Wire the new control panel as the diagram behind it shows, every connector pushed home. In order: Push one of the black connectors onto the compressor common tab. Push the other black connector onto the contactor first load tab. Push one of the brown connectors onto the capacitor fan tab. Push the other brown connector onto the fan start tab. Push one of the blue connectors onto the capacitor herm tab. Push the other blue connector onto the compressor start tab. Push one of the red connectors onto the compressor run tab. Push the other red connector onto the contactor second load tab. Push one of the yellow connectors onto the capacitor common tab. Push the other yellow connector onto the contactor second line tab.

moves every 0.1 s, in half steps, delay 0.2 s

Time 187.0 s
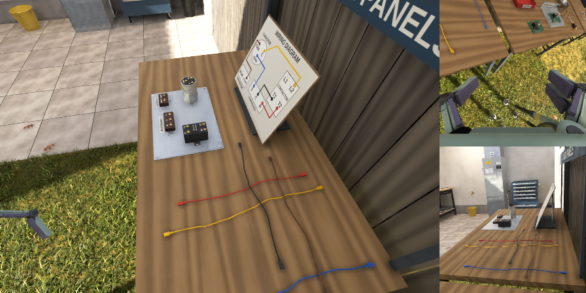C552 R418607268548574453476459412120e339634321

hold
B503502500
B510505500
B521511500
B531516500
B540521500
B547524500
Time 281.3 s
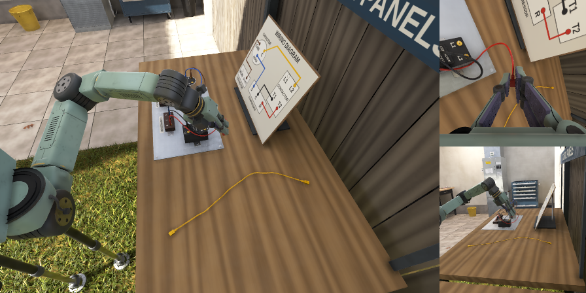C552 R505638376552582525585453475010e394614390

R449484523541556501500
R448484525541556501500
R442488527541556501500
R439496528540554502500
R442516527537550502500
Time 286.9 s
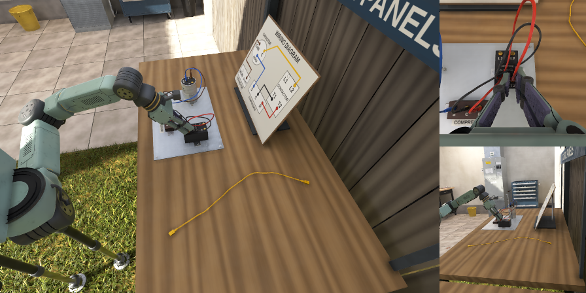C552 R474650388555583511520500402014e357634384

R494492500
R486474497501500499500
R477456486501498501500
R470442459500494511500
R472446428497490520500
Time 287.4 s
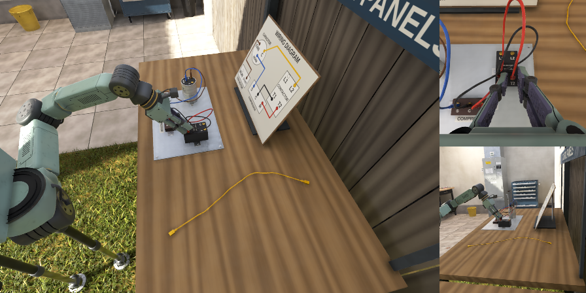C552 R471645387555583512521501402020e355631383

R489474403496486527500
R506500388495480528500
R516512381492478528500
R516518381492476526500e599424505
R513518381489476520500e606454509
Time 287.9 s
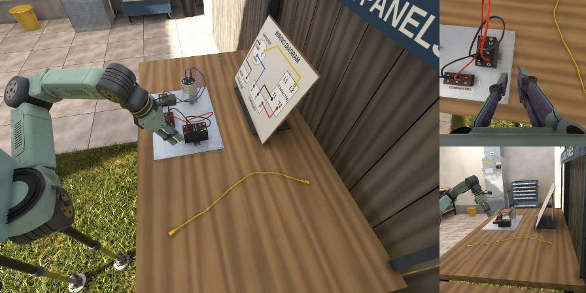C552 R469639361532593515535503406020e368605382

R509520380487476513500e608486513
R503518383486478506500e591492508
R497518383483480500500e584508509
R489518383482480493500e568508505
R485520390482484490500e554504499
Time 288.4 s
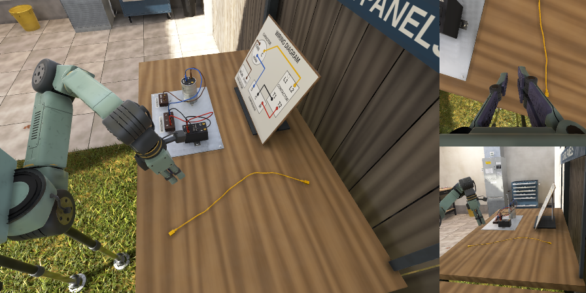C552 R471644329520597510554498416020e394599384

R482516404484488490500e555512501
R484512422487492490500e548510499
R487508445490494493500e530498495
R491504466
hold
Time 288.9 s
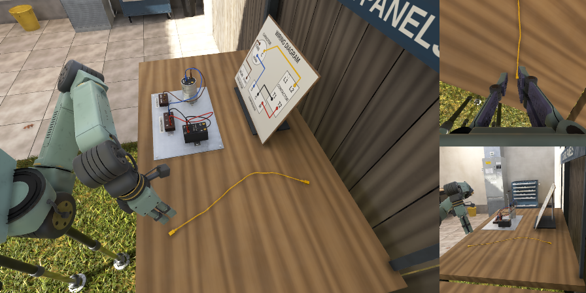C552 R466648305527596502562484424020e407599384

R500502497
hold
hold
R508516500499502510508e531518500
R518534498500502523500e566534501
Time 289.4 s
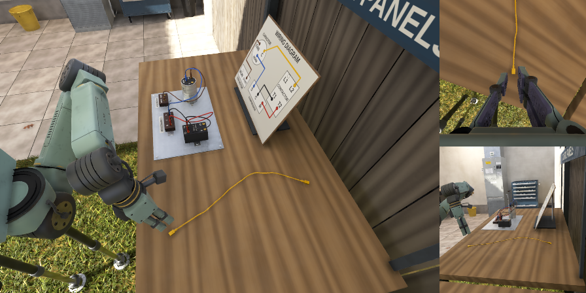C552 R466648304527596501562483424020e408599383

R525554497499502533500e576530494
R525562497499504535500e571522488
R517554497499504524500e549518490
R508540497500502511500e525514497
R503526500
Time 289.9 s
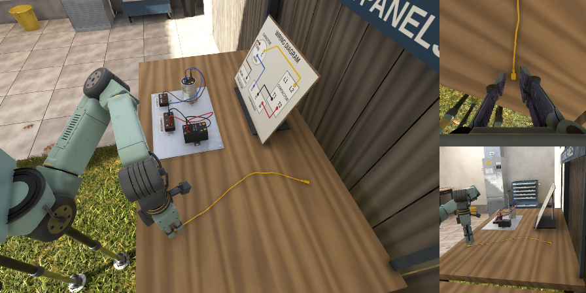C552 R471661303502600499563498422028e425606382

R501518501
R500510500
hold
hold
hold
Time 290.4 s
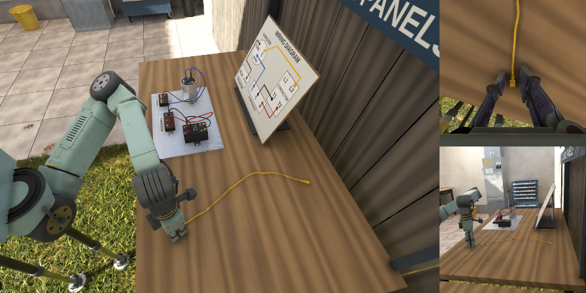C552 R472666303500600499563499422028e427607382

R500498500500500500472
hold
R500500500
hold
hold
hold
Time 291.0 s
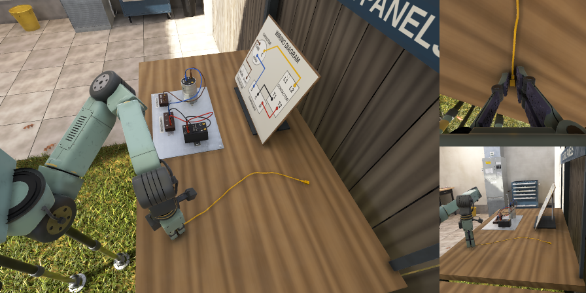C552 R472666303500600499563499422010e427607382

hold
hold
hold
hold
R500476500
R500450503
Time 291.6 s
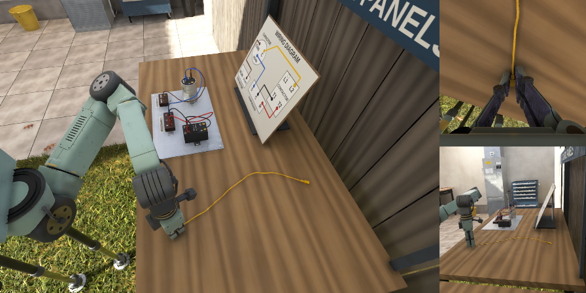C552 R472666303500600499563499422010e427607382

R506422514503502497500
R514408528506504497500
R529418559507504496500e476486502
R542442589508506494500
R548456606510508493500
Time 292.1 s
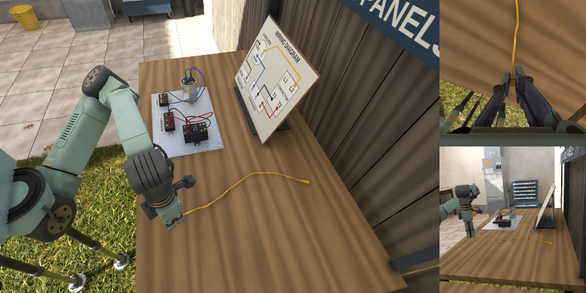C552 R474648308502600502561500421010e422601381

R549460607513510490500
R549462607513510487500
R551462608513510487500
R551462611513510487500e460482500
R551462611513512484500e462480499
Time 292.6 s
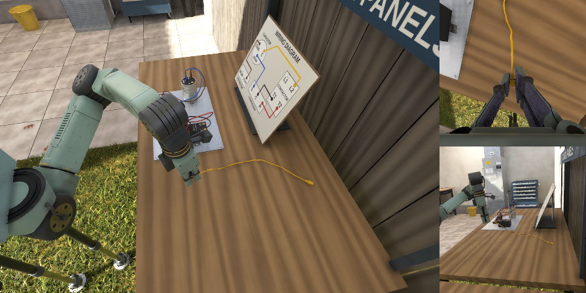C552 R487636335511599510555502416010e413604384

R549462610513512481500
R549464610513512481500
R551466611511512480500
R548470611511512480500
R537478617510512479500
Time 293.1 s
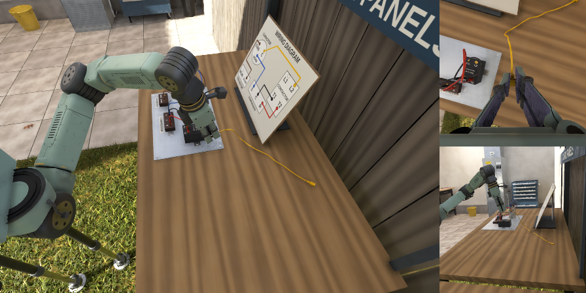C552 R500625365526595517545503411010e406603385

R520488620508512477500
R491492620508512477500
R466492621508512477500
R449492618507512479500
R442494617507512479500
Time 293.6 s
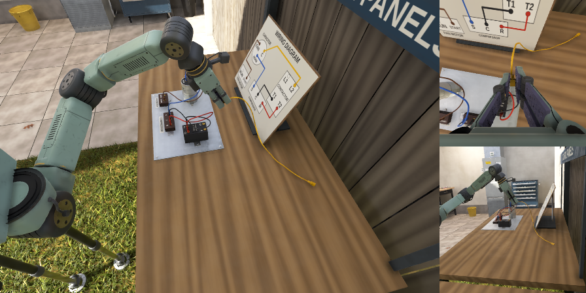C552 R504620396546587519535502407010e395613389

R440494612504510479500
R440494610504508479500
R439502611504508482500
R442514605503508483500e470550499
R450536588503506486500e480560500
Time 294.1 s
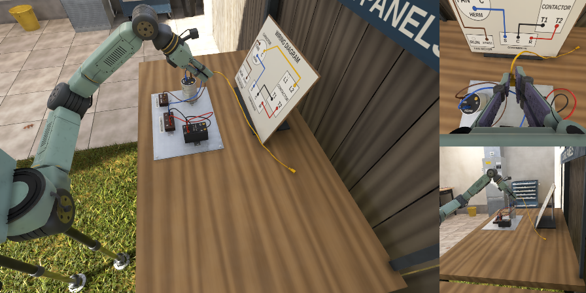C552 R489618425563576518527500404010e381624390

R464556563503504489500e482560499
R481556537501502493500e482546496
R490544518e487532496
R497528506
R499522501501500501500
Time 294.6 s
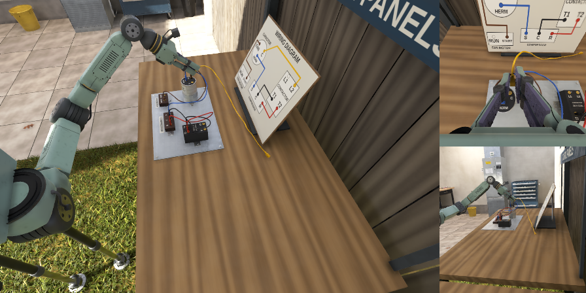C552 R477630446573567515521499402010e375640390

hold
R500502500500500500500
R500500500
hold
hold
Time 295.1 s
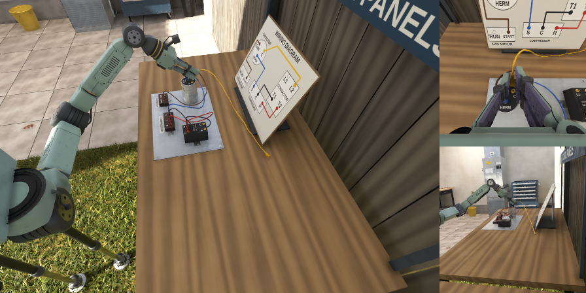C552 R477633446573567515521500402010e374642389

hold
hold
hold
hold
hold
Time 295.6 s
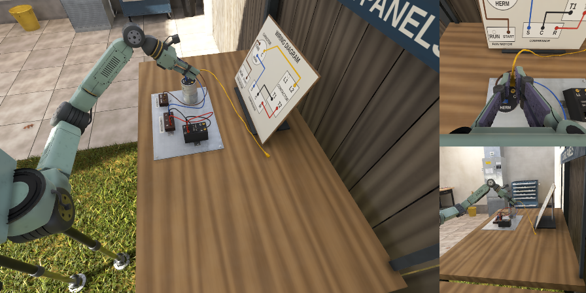C552 R477633446573567515521499402010e374642389

hold
hold
hold
hold
hold
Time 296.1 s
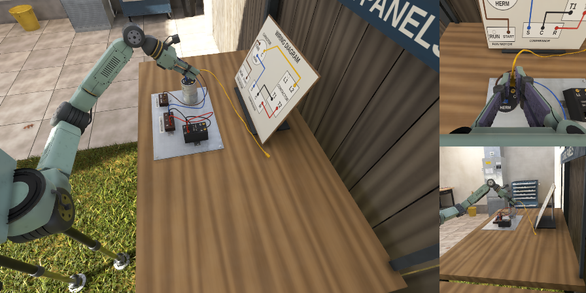C552 R477633446573567515521499402010e374642389

hold
hold
hold
hold
R494508497
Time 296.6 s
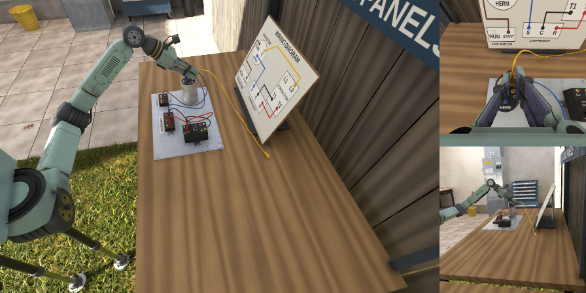C552 R477633446573567515521499402010e374642389

R489514494
R490516499
R496514501
R500512500
R499510499
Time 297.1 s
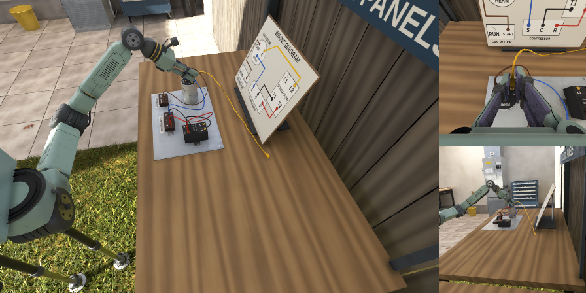C552 R476636446573567515521500402010e372644389

R497508500499500507500
R494506500494500514500
R490504499495500517500
R487502499496500518500
R487502499495500520500
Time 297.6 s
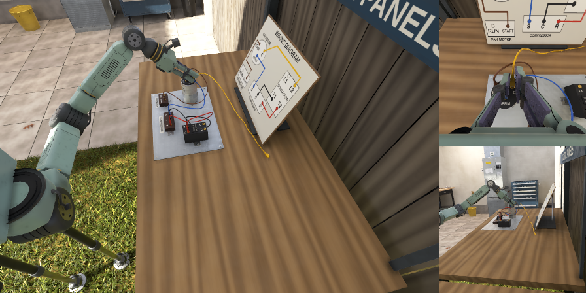C552 R476636446570570515521500402009e373642389

R489504500495500520500
R490504499495498520500
R490504499495498520500
R493504499497500514500
hold
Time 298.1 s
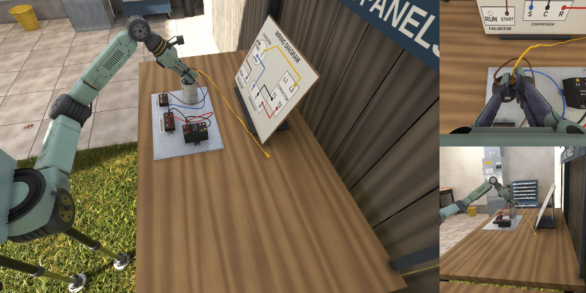C552 R474636445557581512521499402010e379632391

hold
R496508501500500494500
R497512500501500487500
R497518500
R500524500
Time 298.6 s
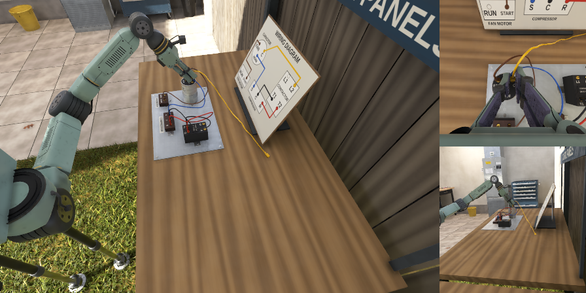C552 R474636445557581512521500402009e377634390

R500528500
R500532500
R501532501497500503500
hold
hold
